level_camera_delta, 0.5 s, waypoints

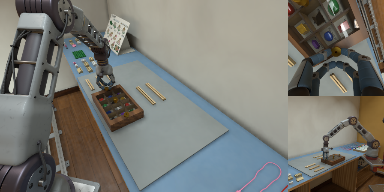R -227 561 784, -1 100 -1, -100 -1 -5, 20, tips 18 -17 147, 18 19 146, -18 7 142, -18 -7 142. Base. Camera 1402, 0 63 77, 100 0 0

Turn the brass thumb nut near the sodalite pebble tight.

R517500490499631499485t501511496i500483494m500497499r500503499 B500500500
